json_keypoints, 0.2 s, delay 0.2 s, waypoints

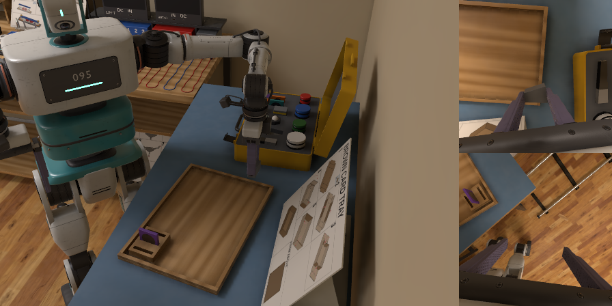R 372 -237 218, 0 0 -100, 0 -100 0, 128. L 403 383 94, 0 0 -100, -77 64 0, 49. Base. Camera 1299 -187 934, -70 38 -60, 48 88 0
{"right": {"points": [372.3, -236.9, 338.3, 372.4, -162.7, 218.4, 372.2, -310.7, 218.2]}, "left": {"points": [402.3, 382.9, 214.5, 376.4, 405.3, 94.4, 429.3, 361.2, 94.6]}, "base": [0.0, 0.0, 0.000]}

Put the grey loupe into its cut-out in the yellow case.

{"right": {"points": [371.7, -237.1, 338.3, 371.8, -163.0, 218.4, 371.6, -311.0, 218.2]}, "left": {"points": [371.2, 415.9, 228.4, 343.7, 425.7, 108.3, 398.9, 405.4, 108.4]}, "base": [0.0, 0.1, 0.000]}
